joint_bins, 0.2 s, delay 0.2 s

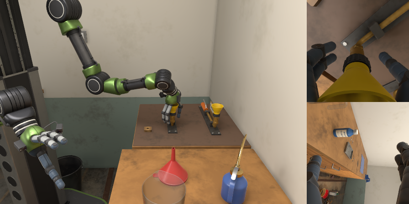R joints 15 -20 137 -1 -81 1, 485 -343 235, 93 -27 -24, 23 -7 97, 126, tips 0 -75 146, 12 74 147, -12 74 147. L joints 5 15 88 -34 -82 -120, 578 322 72, 1 0 -100, 40 92 0, 74, tips 0 46 145, 12 -45 147, -12 -45 147. Torso joints 682. Base. Camera 876 -668 582, -35 86 -38, 93 38 -1

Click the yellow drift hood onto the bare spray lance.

129 127 128 128 128 128 255 128 128 128 128 128 128 128 128 128 128 131 142 128 114 118 150 128 128 129 128 128 128 128 128 128 128 128 128 128
